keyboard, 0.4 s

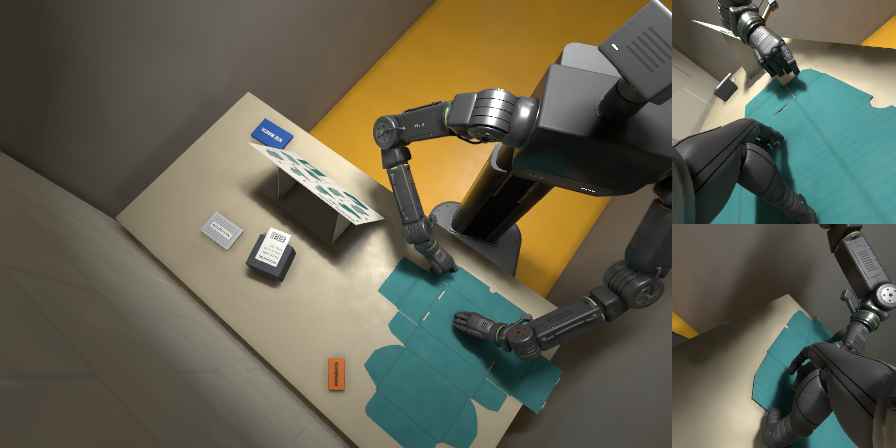R 266 1244 312, 5 100 -4, 77 -7 -63, 31, tips 13 9 92, 13 68 92, 5 36 63, -8 34 56, -18 33 50. L 348 1247 125, 0 100 0, 83 0 -56, 81, tips 13 10 103, 18 -89 104, 3 -90 105, -11 -90 102, -24 -88 86. Base. Camera 1264, -5 94 35, 100 6 0

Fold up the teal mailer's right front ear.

R> x2 thumb 0 0 -1 index 0 0 -1 middle 0 -1 0 ring 0 -1 0 little 0 0 -1 L> f10
